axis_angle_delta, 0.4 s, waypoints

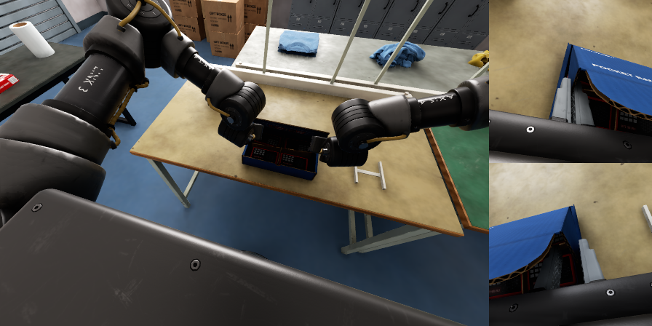R 570 -126 146, 69 2 -72, 0 -100 -3, 24. L 569 135 147, 70 1 -71, 4 -100 3, 2. Base. Head 17 56. Camera 118 21 622, 54 16 -83, 29 -96 0

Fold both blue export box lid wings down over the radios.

right position: -1.6 -0.7 1.6; rotation: -0.24 0.96 -0.11 0.5
left position: 0.0 -0.1 -0.2; rotation: 0.32 0.94 -0.13 0.6; gripper: 0.0
base: 0.0 0.0 0.0
